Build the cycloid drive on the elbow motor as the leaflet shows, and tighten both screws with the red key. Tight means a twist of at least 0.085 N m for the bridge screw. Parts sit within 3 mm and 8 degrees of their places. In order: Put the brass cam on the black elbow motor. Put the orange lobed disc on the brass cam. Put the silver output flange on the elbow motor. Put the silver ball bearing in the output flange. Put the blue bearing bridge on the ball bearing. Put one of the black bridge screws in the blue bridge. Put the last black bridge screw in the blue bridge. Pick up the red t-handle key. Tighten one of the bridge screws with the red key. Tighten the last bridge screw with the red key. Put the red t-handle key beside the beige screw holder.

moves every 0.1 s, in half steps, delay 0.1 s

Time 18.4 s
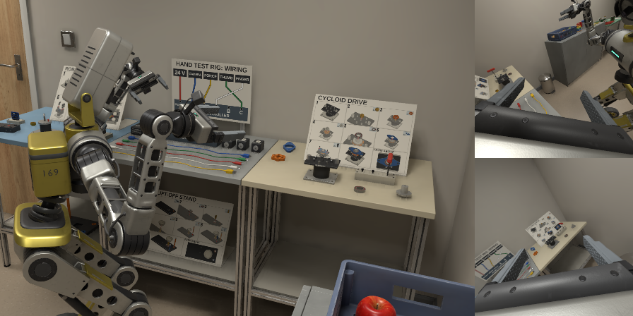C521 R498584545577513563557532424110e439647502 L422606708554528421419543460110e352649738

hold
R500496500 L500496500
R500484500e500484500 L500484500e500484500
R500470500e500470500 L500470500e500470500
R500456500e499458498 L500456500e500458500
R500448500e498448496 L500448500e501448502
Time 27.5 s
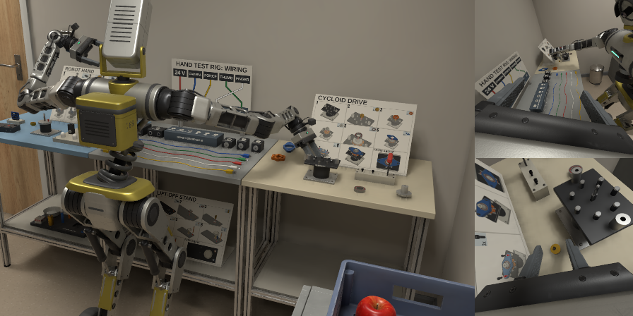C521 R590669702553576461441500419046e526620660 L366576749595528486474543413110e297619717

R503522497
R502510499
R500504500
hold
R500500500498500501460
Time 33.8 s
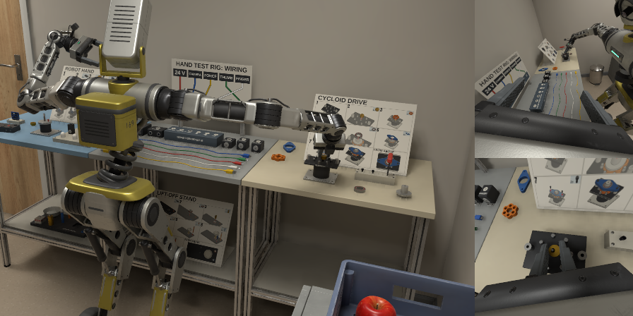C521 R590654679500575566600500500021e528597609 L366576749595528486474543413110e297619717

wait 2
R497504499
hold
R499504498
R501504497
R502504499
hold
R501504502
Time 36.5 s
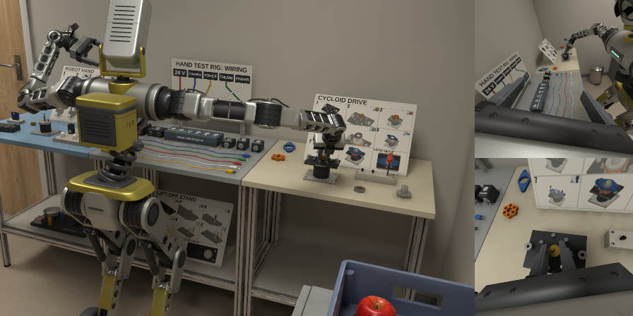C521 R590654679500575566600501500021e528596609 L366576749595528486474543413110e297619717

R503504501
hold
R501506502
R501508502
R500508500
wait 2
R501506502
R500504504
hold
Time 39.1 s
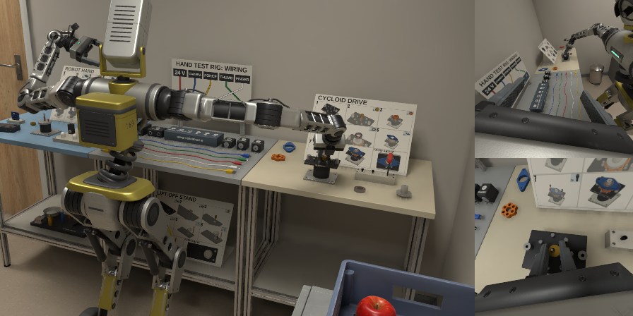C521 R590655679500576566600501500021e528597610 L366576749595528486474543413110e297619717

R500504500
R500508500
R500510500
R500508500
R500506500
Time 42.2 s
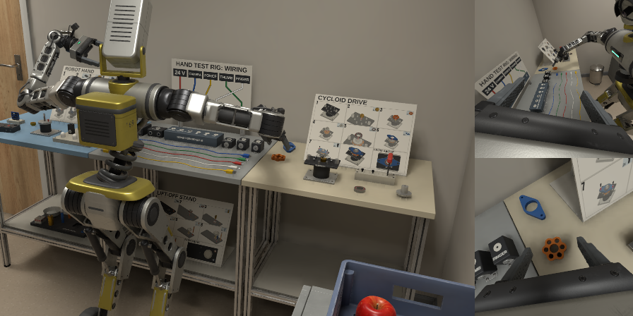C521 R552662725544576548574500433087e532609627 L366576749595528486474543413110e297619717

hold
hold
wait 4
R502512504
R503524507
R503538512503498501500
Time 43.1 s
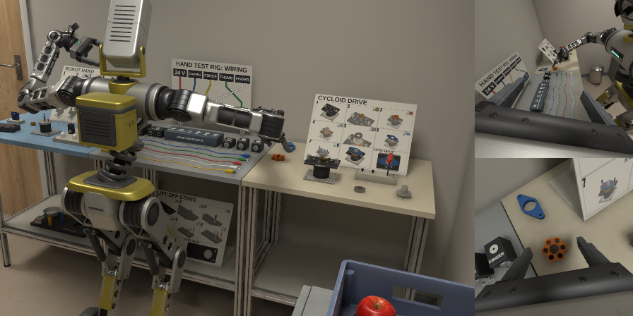C521 R552664726545576548573499432087e532611629 L366576749595528486474543413110e297619717

R504544514
R504538509
R502524505
hold
R502504499
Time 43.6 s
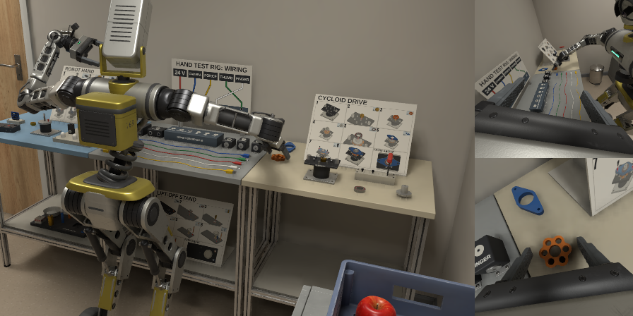C521 R553673729544575549574501433087e531615632 L366576749595528486474543413110e297619717

hold
R500500500500500500460
R500498500500500500460
R500498500500500500460
R500498500500500500490
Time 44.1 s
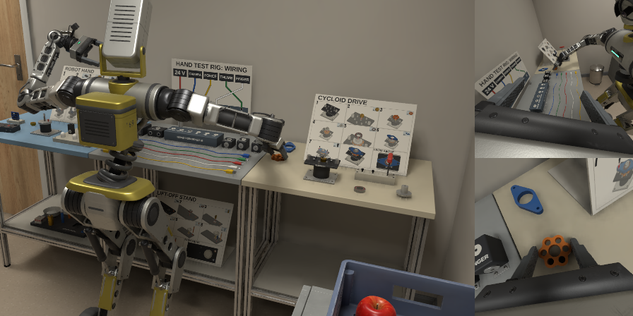C521 R553674729544575549574501433063e531615632 L366576749595528486474543413110e297619717

R500500500500500500490
R500500500500500500490
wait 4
R506484493500508500500
R513466485500518500500
R523456472500528500500
R531456460500534500500
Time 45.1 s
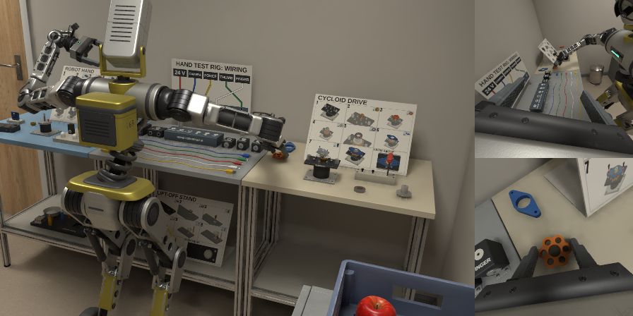C521 R554670727547575546570501428063e531614631 L366576749595528486474543413110e297619717

R539454450500536500500
R543454444500538500500
R548454440500538500500
R550456434498536501500
R553456431498536501500
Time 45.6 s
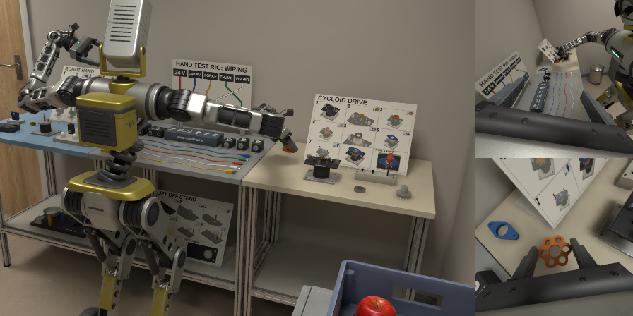C521 R565658714559575529542501409063e532609626 L366576749595528486474543413110e297619717

R554460428500536500500
R554464428499536498500
R552470429499538498500
R549476432500538500500
R546482436500536500500
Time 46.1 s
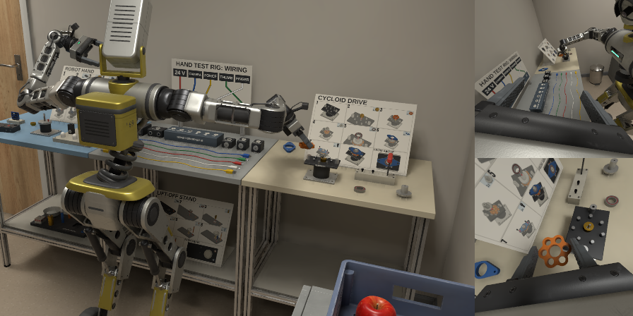C521 R579648695566575507510501400063e531602620 L366576749595528486474543413110e297619717

R543490439500536500500
R537498444500536500500
R530508454499536498500
R521518464499534498500
R513528479500524500500
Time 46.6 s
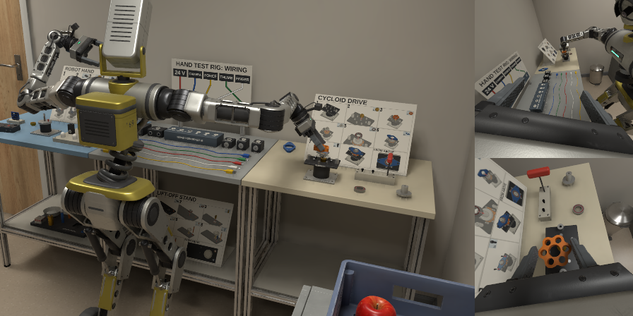C521 R590646680564575485476501403063e531602620 L366576749595528486474543413110e297619717

R505530491
R501520497
hold
hold
R500500500
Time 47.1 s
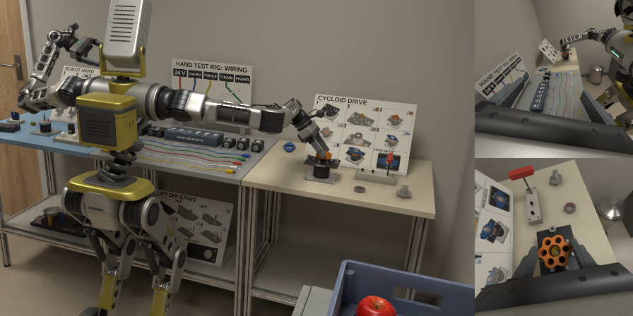C521 R592652677562575478466501406063e532604622 L366576749595528486474543413110e297619717

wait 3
R499500498498500501500
R501502497
R501506497
R500512500
R500510500
R502506499
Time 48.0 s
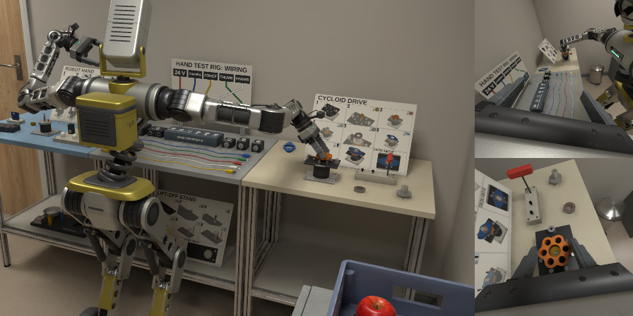C521 R592653676562576478466500406063e532604622 L366576749595528486474543413110e297619717

R501502502
R499502503
R498502501
R497502499
R499502498
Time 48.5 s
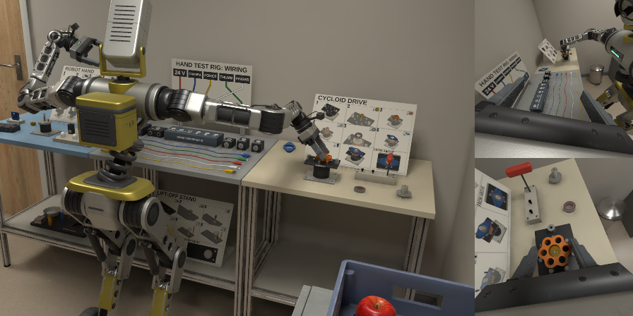C521 R592654677562575478466500406063e532605622 L366576749595528486474543413110e297619717

R502502499
hold
hold
hold
R500506500
R500510500
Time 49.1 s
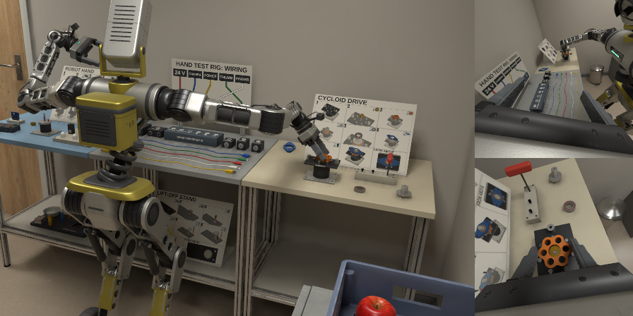C521 R592654676562576478466500406063e532605622 L366576749595528486474543413110e297619717

R500512500
R498510501
hold
hold
R500504500500500500510
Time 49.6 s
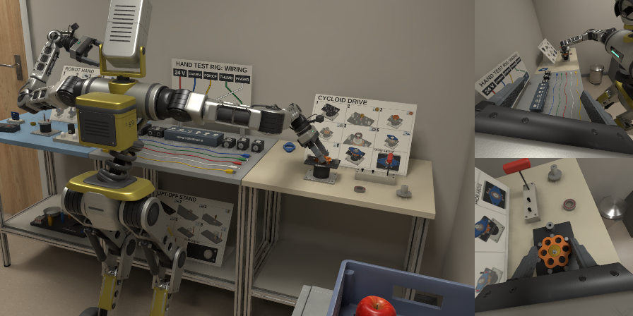C521 R592656676562575478466500406063e532605622 L366576749595528486474543413110e297619717

R500504500500500500508
hold
hold
R493490503
R478472510
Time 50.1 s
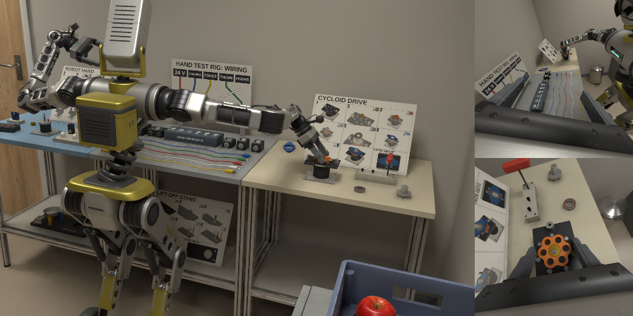C521 R592657676562575478466501406071e531605622 L366576749595528486474543413110e297619717

R463452516
R451434524
R448426525
R450424526
R458430523
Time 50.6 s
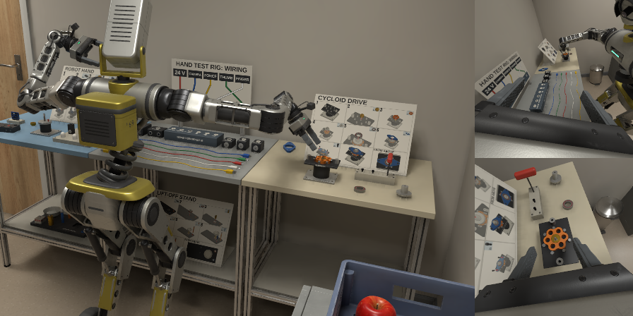C521 R582643681562575478466501406071e532604623 L366576749595528486474543413110e297619717

R463438521e505500526
R471452517e504498524
R476466515e503498516
R483480510
hold
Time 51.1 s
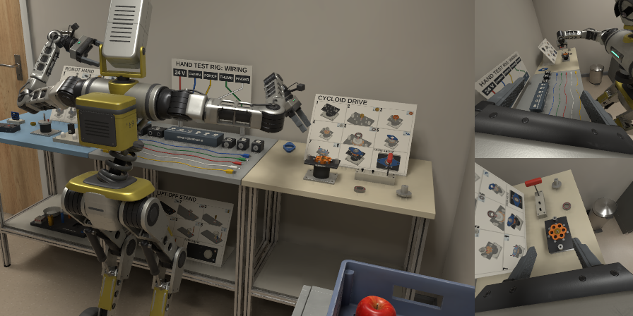C521 R572628686562575478466501406071e533604628 L366576749595528486474543413110e297619717

hold
hold
B499500502
B497500507
B494500515
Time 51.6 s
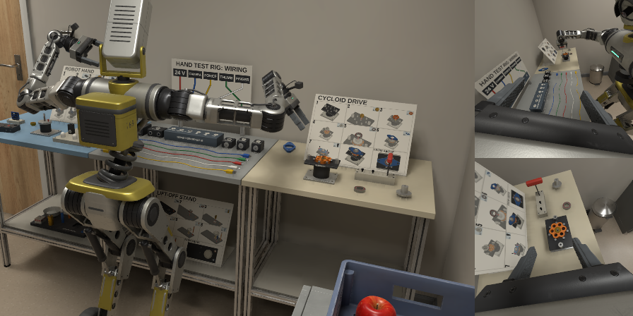C521 R571627687562575478466500406071e533604629 L366576749595528486475543413110e296619717

B490500524
R498498501 B487500533
L497500499 B484499541
L497500499 B481499548
R501500502 B478499554
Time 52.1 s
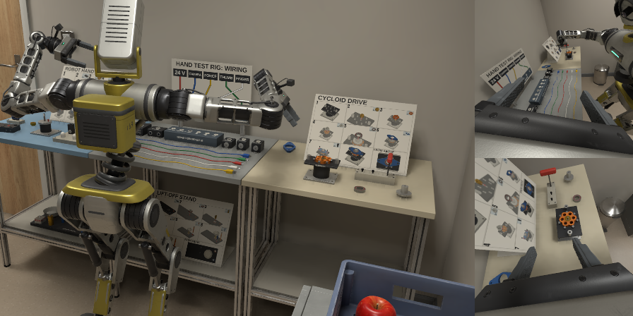C521 R563627700564575485477500403071e532604637 L352576738596528497485543411110e288619701

B476499560
R498500501 B474498566
B472498572
B470498576
L499500498 B468498579
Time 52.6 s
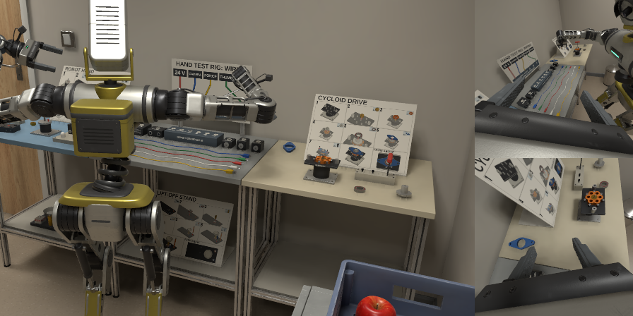C521 R541627724566575501501500400071e527604654 L328576709594528520507543410110e275619660

R500500500 B468498581
R500500500 B467497583
B467497583
B467497583
R500500500 B467498583
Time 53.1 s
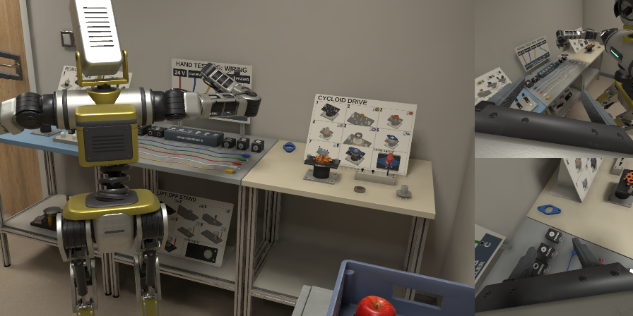C521 R507627745562575521531500405071e515604674 L308576666583528548534543416110e273619604

B468498581
B469498578
B471498575
B472498571
B474498565
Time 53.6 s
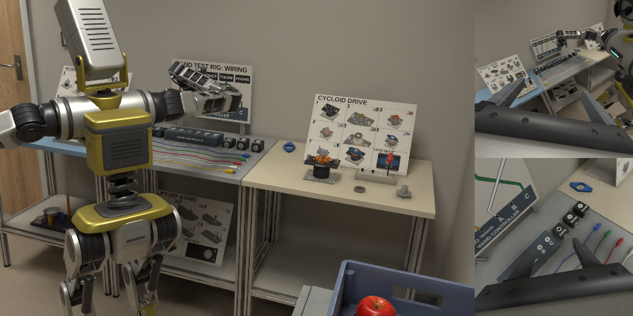C521 R470627755554575538558500418071e497604690 L302576621566528570557543430110e287619551

R502500499 B476499559
B479499553
B482499547
B485499539
R503502501 B488500531
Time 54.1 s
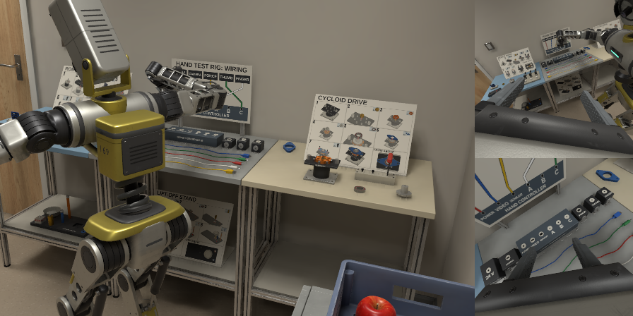C521 R443627755545575548573500432071e482604697 L306576590550528582570543443110e306619516

L499500503 B491500523
B494500515
R503500501 L500500504
B497500497
B494500486
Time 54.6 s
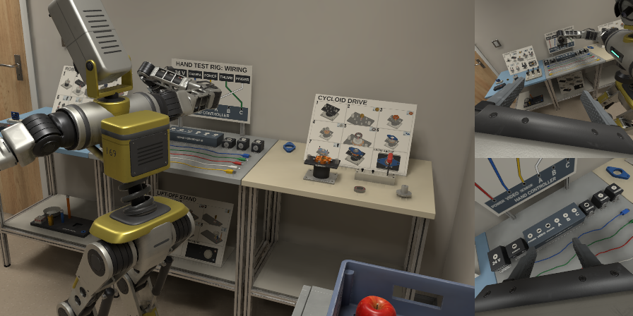C521 R436627754542575551577500436071e477604698 L309576582545528585573543447110e315619505

B489500476
B484501466
R502500499 B479501456
R504500498 B476501447
L503498501 B472501440
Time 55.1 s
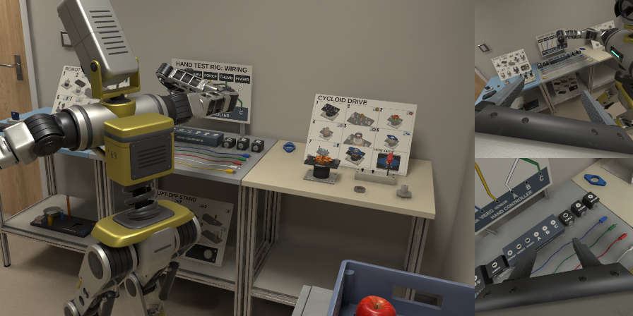C521 R462627745548575546569500427071e494604687 L315576590555528579566543438110e313619512

B469502433
B467502428
R502498499 B465503424
B464503421
R501500497500502500500 L500500500 B463503419
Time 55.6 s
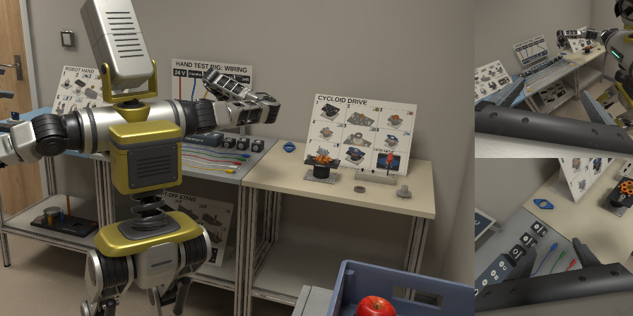C521 R516627715558575532548500412071e530603653 L333576604574528561548543423110e310619529

R499500498 B463503419
B464503421
B465502424
B467502428
B470502433
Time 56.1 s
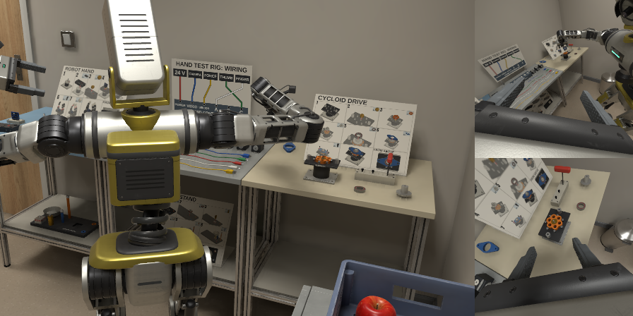C521 R564627666564575513519501402071e559603602 L357576614589528537523543413110e313619548

B473502440
B476501448
R499500503 B480501457
L497500499 B485500466
R497500503 B490500476
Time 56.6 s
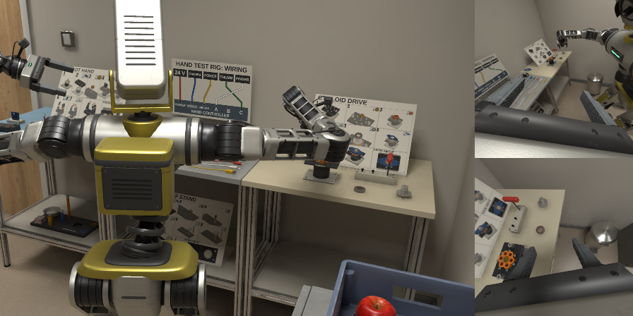C521 R587627627566575500499501400071e570603562 L374576616594528519506543410110e318619562

B494500487
R499500503500498500500 L498502501 B499500494
B504500492
B509500482
L503500503 B513500469
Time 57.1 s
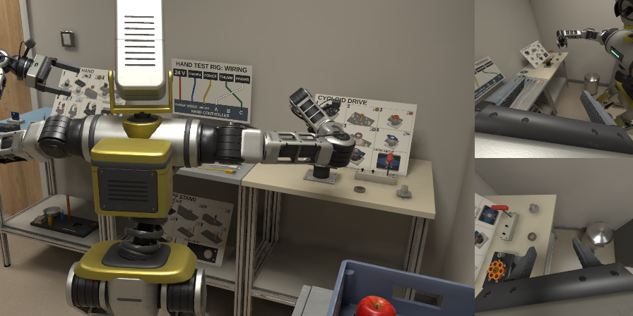C521 R591627619566575498495501400071e572604553 L377576618595528514501543410110e320619566

B518499458
R502500499 B522499450
R502502499 B526498442
R501500497500502500500 B529498434
B532498428
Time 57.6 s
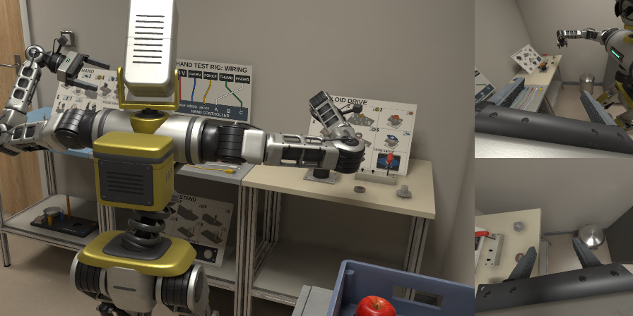C521 R607627602564575486478501403071e575603542 L396576640596528497485543411110e329619595

L503500501 B533498424
B534498422
B535497420
B536497420
B535497422
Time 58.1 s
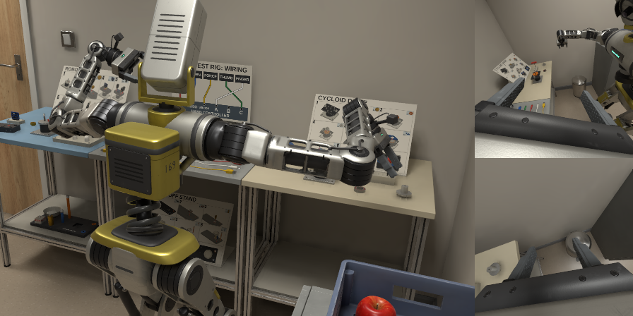C521 R625627570557575468450501413071e577603521 L434576666591528470460543419110e355619642

B533498425
B531498429
B528498435
B525499443
R500500500 B521499452
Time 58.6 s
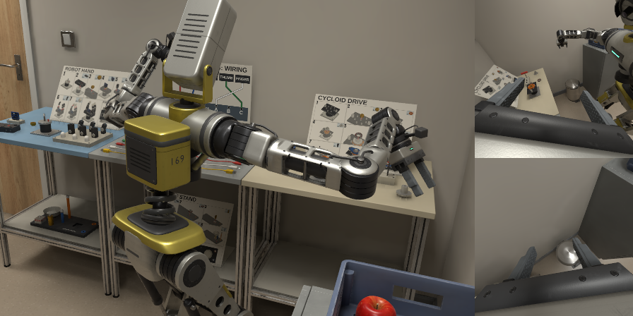C521 R632627537547575454429501430071e573603502 L473576680580528447440543432110e393619679

B517499461
R501500502 L498500501 B513500471
L497500499 B508500482
R500498504 L495500502
B504500507
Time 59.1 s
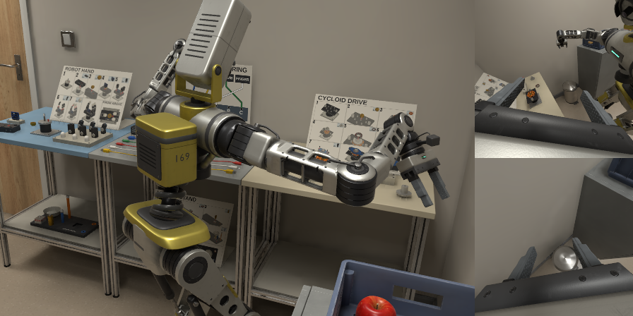C521 R633627523541575449421501438071e570604494 L491577683573528438433543439110e414619692

B511501521
R502500504500498500500 B520501536
B527501548
R501502502 L500500500 B532501559
R499500503 B537502567
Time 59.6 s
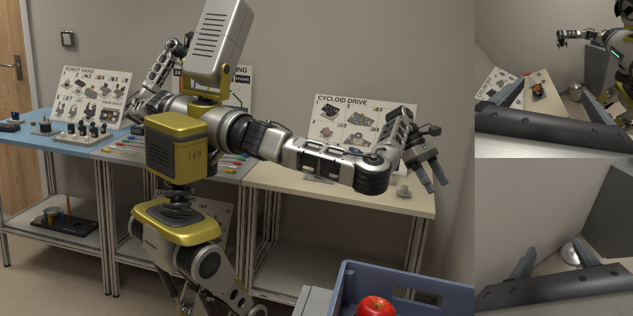C521 R645627549547576455430501429071e583604509 L484576691580528447441543432110e409619692

B539503572
L499502503 B540503574
R500500500 B539503572
R500500500 B536502567
B532502559
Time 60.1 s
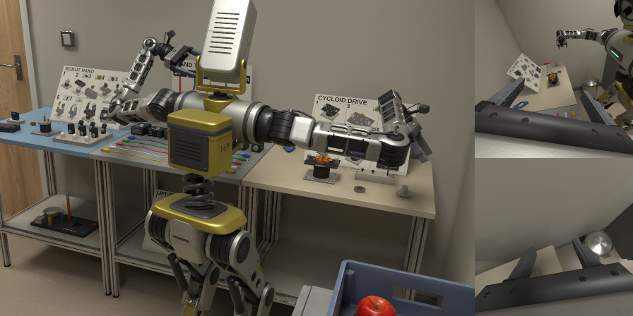C521 R660627613557576469451501413071e610604557 L467576707591528471461543419110e395619687

R499498498500500500500 B526501549
B519501536
R500500496 L501498497 B511500522
L501498497
R500500496 L504500498
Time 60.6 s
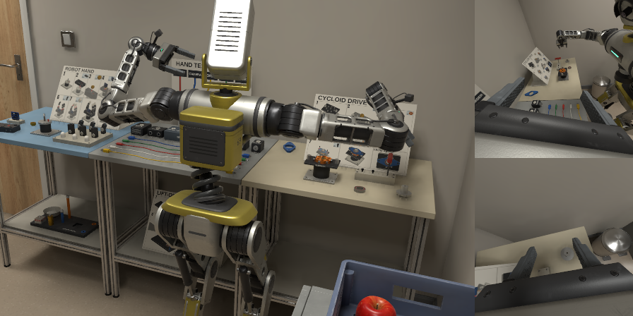C521 R660627647561575477464500407071e621604589 L457576713595528484473543414110e387619683

L502500499
hold
hold
hold
R499508498500486500477
R498516496500472500500
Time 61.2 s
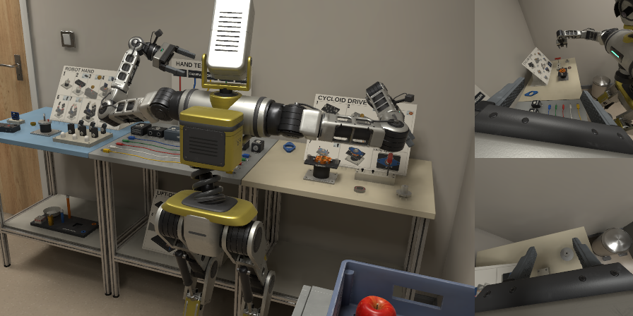C521 R660627646561576477464501407071e621604589 L457576713595528483472543414110e387619683

R496528491500466500500
R495538489500466500500
R493550488500466500500
R492556486500466500500
R492560486501466502500
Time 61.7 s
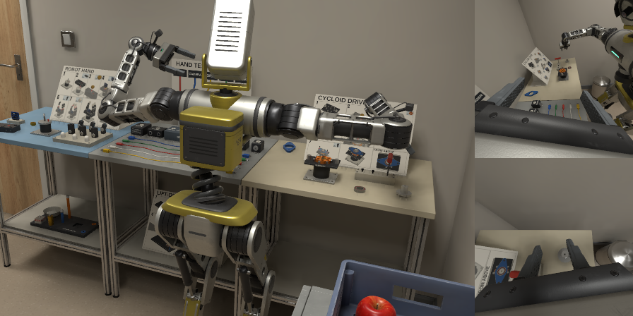C521 R659636644566575495492501400048e618597574 L457576713595528483472543414110e387619683

R492560486501464502500
R490558487500464500500
R491554489500466500500
R493546490500466500500
R495536493500468500500
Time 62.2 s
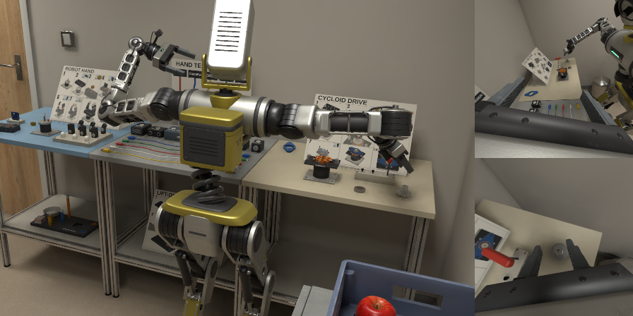C521 R657651640564575516524500403048e612587564 L457576713595528483472543414110e387619683

R497528497501476502500
R501524502501484502500
R503514501
hold
R502500499
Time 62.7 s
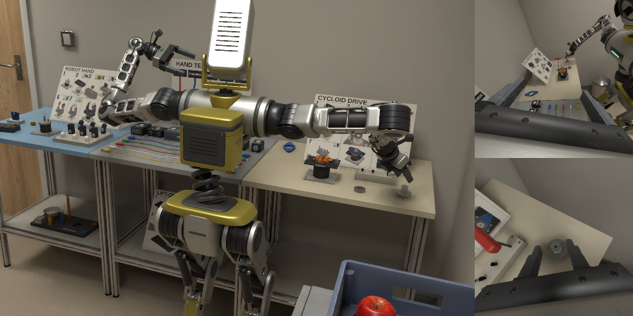C521 R657659639559576528542501409048e610584561 L457576713595528484472543414110e387619683

hold
hold
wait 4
R501500502
hold
hold
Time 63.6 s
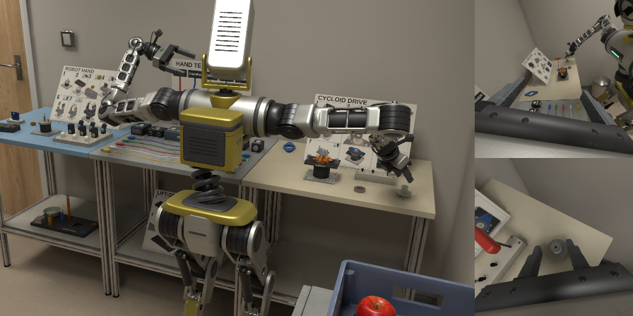C521 R657659640559576528542501409048e610585561 L457576713595528484472543414110e387619683

hold
R503506501
R505516502
R509528505497500499500
R510534507
R509532505
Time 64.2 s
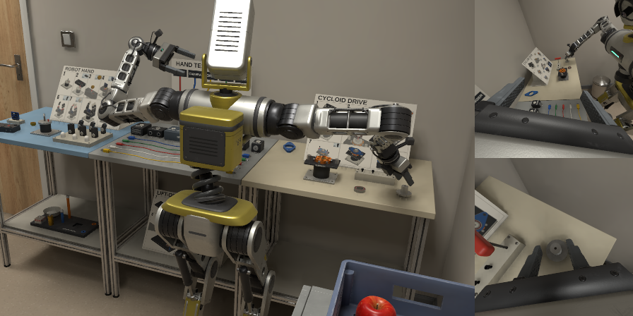C521 R658663640560576527542499409048e612586563 L457576713595528484472543414110e387619683

R505528502
R504522500
R503514501
R502506499
R500502500
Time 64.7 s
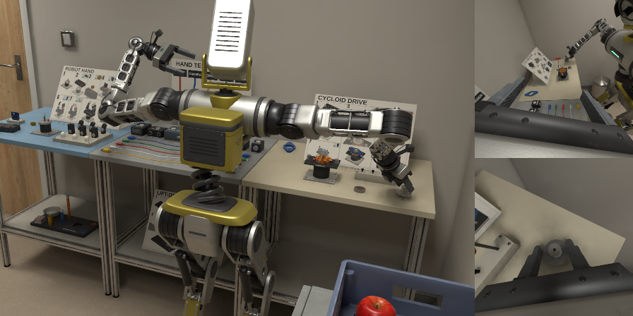C521 R660669641560575527542499409048e613590566 L457576713595528484472543414110e387619683

hold
R500500500500500500460
R500500500500500500460
R500500500500500500460
hold
hold
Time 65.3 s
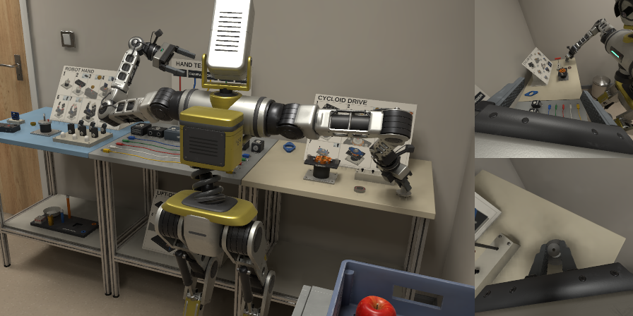C521 R660669641560576527542499409022e614590566 L457576713595528484472543414110e387619683

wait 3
R487486510500484500500
R469472520500468500500
R447462534500452500500
R426458546500442500500
R413456551500442500500
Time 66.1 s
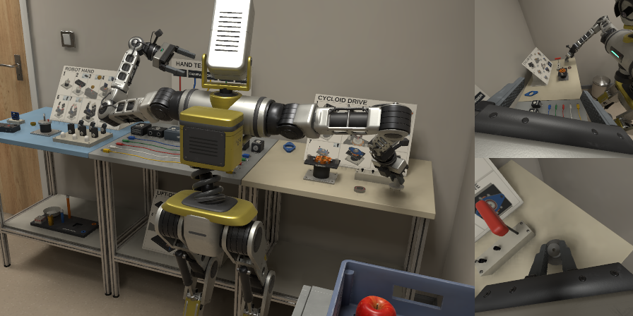C521 R651663646550576542565499424022e611586563 L457576713595528484472543414110e387619683

R410456553501448502500
R410456553501452502500
R412456552500452500500
R409456551502454499500
R409460551501454502500
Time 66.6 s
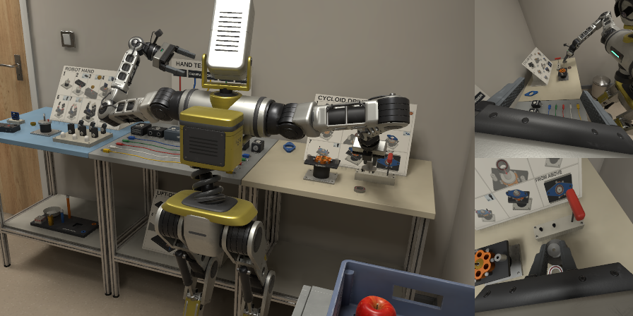C521 R627651660526576560592499461022e609579561 L457576713595528484472543414110e387619683

R408462549501452502500e511514515
R406466550500450500500
R404470551502448499500
R405480548500446500500
R417492541500444500500
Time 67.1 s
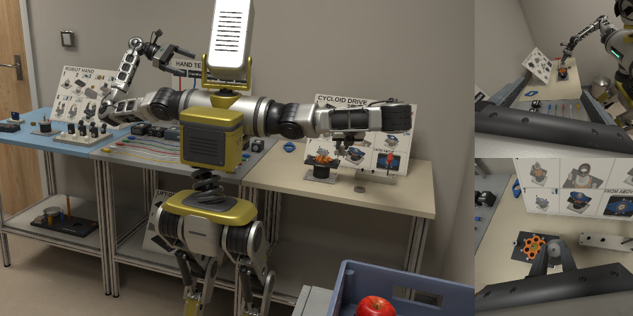C521 R602642673497575566600499506022e613584566 L457576713595528484472543414110e387619683

R431506533500444500500
R454518520500458500500
R476524511500476500500
R490518502501490502500
hold
